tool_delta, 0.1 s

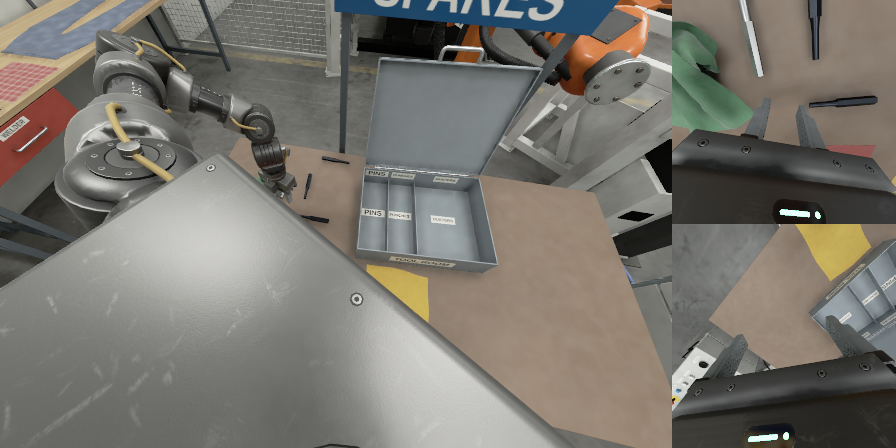R 445 243 17, 0 100 0, -74 0 67, 110. L -183 667 465, 1 100 0, 86 -1 -51, 36. Base. Head 42 62. Camera 1560, 0 88 47, 100 0 0

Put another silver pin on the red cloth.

R500500500 L525477499500500481500 B500500500
